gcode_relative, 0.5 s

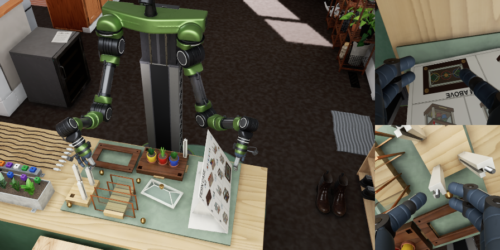R 664 -172 1011, 0 1 -100, -39 -92 -1, 29, tips 0 -23 145, 12 23 147, -12 22 147. L 436 559 948, 0 0 -100, 97 -24 0, 59, tips 0 39 145, 12 -38 147, -12 -38 147. Base. Camera 1598 513 2301, -71 -14 -69, -21 98 1

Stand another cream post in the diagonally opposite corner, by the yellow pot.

T1 G91 G1 X1.0 Y0.7 Z-49.1 A0.0 B0.0 C0.0 S28.9
T2 G91 G1 X0.0 Y0.0 Z0.0 A0.0 B0.0 C0.0 S59.9
